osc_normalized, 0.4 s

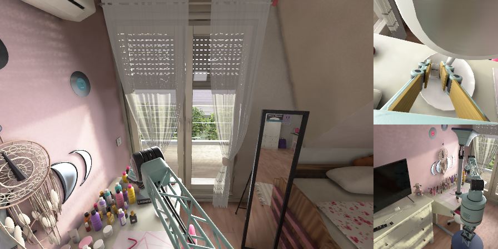R 856 382 51, 8 -63 -77, -99 -11 -1, 24. Base. Camera 74 212 978, 94 2 -34, 2 -100 0

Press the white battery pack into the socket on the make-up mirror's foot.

[-0.001, 0.003, 0.010, 0.003, 0.005, 0.003, 1.00, 0.000, 0.000, 0.000]
